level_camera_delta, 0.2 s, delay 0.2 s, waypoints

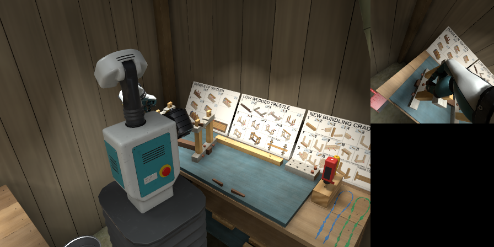R -270 702 1521, 0 100 4, 54 -3 84, 1, tips 16 34 124, 17 55 126, 7 45 62, -10 43 56, -22 42 51. Base. Camera 960, -3 47 88, 100 7 0

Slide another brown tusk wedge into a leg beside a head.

R469497522499501501499t502515495i501486495m500500501r500500500l500500500 B501500501
